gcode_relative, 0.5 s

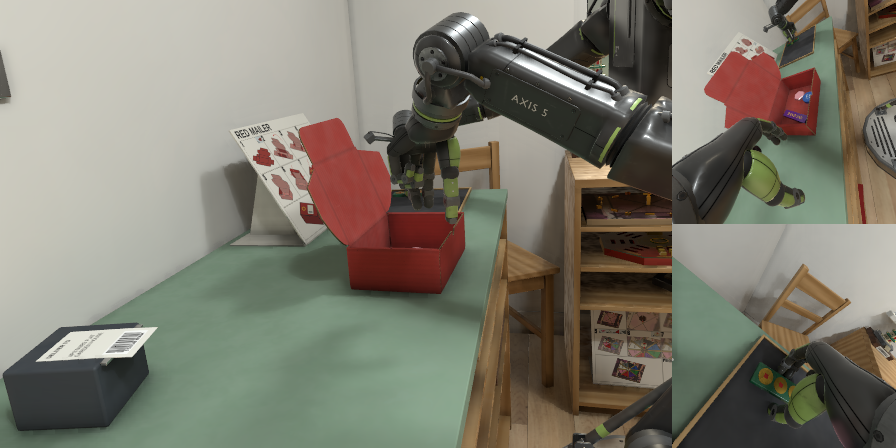R 546 -539 800, 0 -1 -100, 1 -100 1, 44, tips 14 14 124, 23 72 125, 6 73 125, -10 40 66, -21 39 60. L 378 296 953, -1 0 -100, -50 87 0, 77, tips 14 -1 124, 24 -93 126, 7 -93 125, -10 -41 66, -21 -39 60. Base. Camera 293 1042 1132, 28 -93 -25, -96 -27 -10

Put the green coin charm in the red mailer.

T1 G91 G1 X0.0 Y0.0 Z0.0 A0.0 B0.0 C0.0 S36.1
T1 M100 (index) 0.2 -7.2 0.3
T1 M100 (middle) 0.0 -6.2 0.0
T2 G91 G1 X0.0 Y0.0 Z0.0 A0.0 B0.0 C0.0 S77.0
